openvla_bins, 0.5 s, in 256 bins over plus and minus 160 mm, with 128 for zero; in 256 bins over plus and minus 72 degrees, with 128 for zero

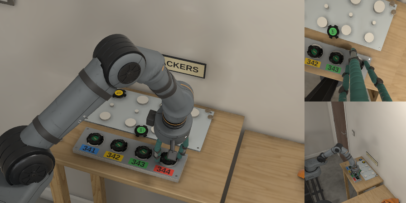R 45 148 1401, -6 52 85, 76 -54 38, 63. Base. Camera 1104, 1 -73 -69

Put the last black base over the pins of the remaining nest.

128 130 129 128 128 128 155 128 128 128
